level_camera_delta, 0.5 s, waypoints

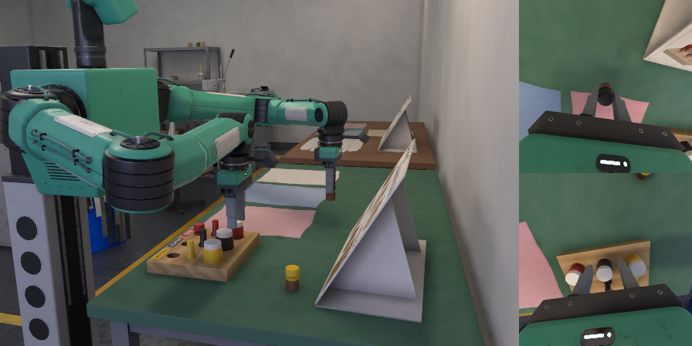R -58 346 1064, 0 100 1, -28 1 -96, 48. L 198 346 1341, 1 100 0, -29 0 -96, 26. Base. Camera 1250, 0 22 98, 100 2 0

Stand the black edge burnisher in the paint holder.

R618513362499500500504 L318487424500500501495 B500500500
